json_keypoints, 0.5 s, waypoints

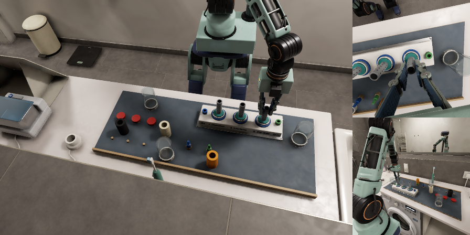R 472 215 132, 1 0 -100, -2 100 0, 21. Base. Camera 1085 81 914, -55 -19 -81, -20 97 -9
{"arm": {"points": [471.0, 214.6, 252.0, 472.1, 194.7, 131.9, 471.2, 235.2, 132.0]}, "base": [0.0, 0.0, 0.000]}

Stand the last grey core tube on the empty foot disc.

{"arm": {"points": [471.1, 214.6, 250.7, 472.3, 187.3, 130.7, 471.1, 242.7, 130.8]}, "base": [0.0, -0.1, 0.000]}
